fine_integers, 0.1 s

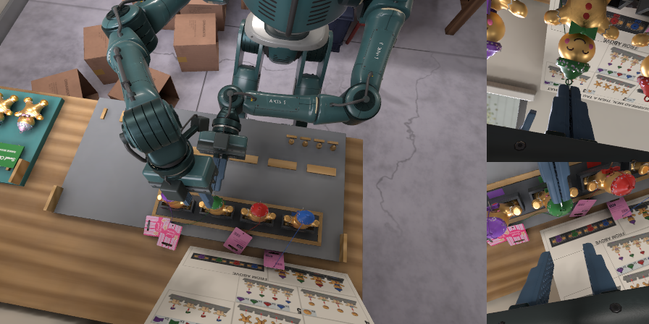R 637 -127 235, 24 20 -95, -1 98 21, 36. L 585 -109 167, 98 1 -17, -1 100 0, 1. Base. Camera 733 -22 746, -35 -6 -94, -17 98 1
63716,-12735,23526,230,28810,3031,3554,58537,-10922,16732,-95,17446,42,64,0,0,0

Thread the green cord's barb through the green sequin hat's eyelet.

63095,-17319,24491,251,28821,3028,4028,57987,-10942,16905,-97,17446,54,0,-3,-2,0
